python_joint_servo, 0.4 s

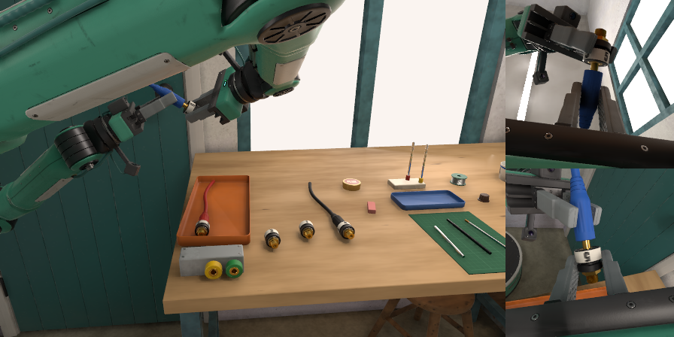R joints -42 120 30 104 0 59 46, 533 -254 1052, -4 90 -43, 80 29 53, 28. L joints 36 -1 -63 113 133 34 67, 499 -218 1081, 64 -63 43, 71 70 -2, 21. Torso joints 555. Camera -45 -733 1208, 80 47 -36, 50 -87 -1
right.servo_j([-0.725, 2.087, 0.531, 1.818, -0.007, 1.026, 0.806])
right.gripper.move(0.028)
left.servo_j([0.621, -0.018, -1.102, 1.966, 2.322, 0.585, 1.169])
left.gripper.move(0.021)
torso.move(0.555)

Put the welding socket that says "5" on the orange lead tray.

right.servo_j([-0.724, 2.086, 0.531, 1.819, -0.007, 1.025, 0.806])
right.gripper.move(0.000)
left.servo_j([0.616, -0.025, -1.096, 1.936, 2.302, 0.554, 1.184])
left.gripper.move(0.000)
